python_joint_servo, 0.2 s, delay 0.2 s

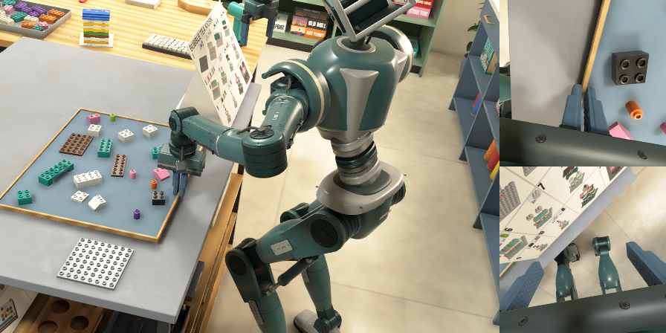R joints 115 26 -91 98 -66 97 -106, 411 -67 248, 0 0 -100, 0 -100 0, 110. L joints 78 123 -96 137 -97 74 -44, 185 447 29, 0 0 -100, 86 52 0, 6. Torso joints 316. Base. Camera -687 1328 979, 49 -66 -57, -74 -66 13
right.servo_j([2.015, 0.454, -1.589, 1.717, -1.147, 1.685, -1.858])
right.gripper.move(0.110)
left.servo_j([1.359, 2.144, -1.673, 2.389, -1.701, 1.298, -0.771])
left.gripper.move(0.006)
torso.move(0.316)
base.move(0.000, 0.000, 0.000)

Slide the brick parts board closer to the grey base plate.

right.servo_j([2.016, 0.456, -1.589, 1.719, -1.148, 1.684, -1.857])
left.servo_j([1.343, 2.144, -1.698, 2.397, -1.726, 1.276, -0.768])
left.gripper.move(0.000)
